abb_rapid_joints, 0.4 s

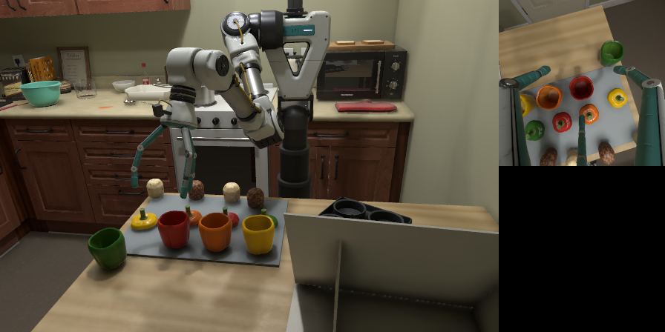R joints 39 -16 17 105 -30 -110 115, 610 -332 161, 39 -17 -91, -75 -62 -21, 144, tips 0 -78 200, 68 39 200, -68 39 200. Torso joints 454. Base. Camera 1356 -89 544, -91 -7 -40, -5 100 -4
MoveAbsJ [39.4,-15.5,17.0,104.7,-30.4,-110.3,115.2], vmax, fine, tool0;
g_MoveTo 143.6;
Set_thumb [0.0,-77.8,199.8];
Set_index [67.5,39.4,199.8];
Set_middle [-68.0,39.4,199.8];
Set_torso [454.3];
Set_base [0.0,0.0,0.0];

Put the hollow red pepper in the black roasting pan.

MoveAbsJ [38.3,-15.8,17.3,104.3,-30.1,-108.8,115.5], vmax, fine, tool0;
g_MoveTo 109.6;
Set_thumb [0.0,-59.4,199.8];
Set_index [51.4,29.9,199.8];
Set_middle [-52.5,29.9,199.8];
Set_base [0.0,-0.2,0.0];
